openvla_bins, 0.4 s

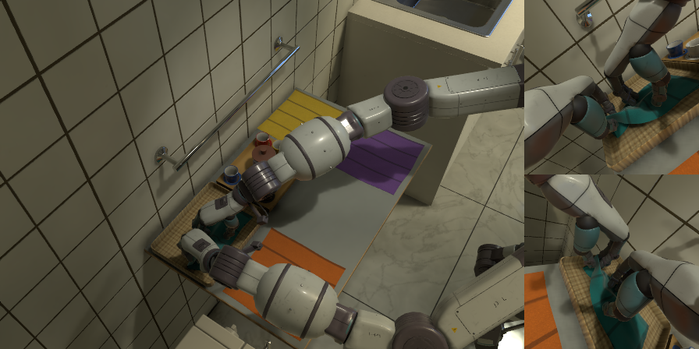R -131 175 1450, -7 63 77, -100 1 -10, 35, tips 22 31 153, 30 85 154, 6 87 155. L -179 229 1396, -18 46 87, 71 67 -21, 1, tips 23 -49 152, 30 -71 154, 5 -70 154. Base. Camera 1278, -2 -63 -78

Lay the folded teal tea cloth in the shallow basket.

127 134 133 128 127 129 77 128 128 128 128 128 128 128 128 128 128 128 126 128 130 130 1 128 128 128 128 128 128 128 128 128 128 128 128
